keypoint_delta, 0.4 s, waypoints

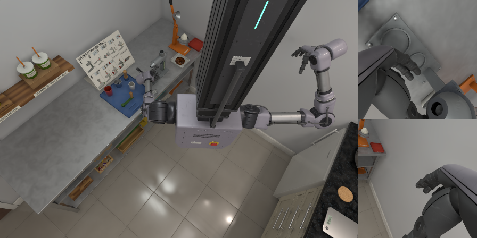R 679 798 772, 1 100 0, 2 0 100, 96, tips 15 -12 123, 26 105 124, 5 106 125, -16 106 122, -40 102 103. L -93 1359 1159, 61 0 79, 13 -99 -10, 72, tips 9 -2 124, 24 -90 125, 5 -90 125, -15 -89 122, -37 -89 109. Base. Camera 1475, 6 88 46, 100 -7 0

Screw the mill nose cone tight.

R500500500499500501499500501t500500500i500500500r500500500 L477518515492505507509493495t509494501i500500500m500500500r500500500l500499500 B500500500
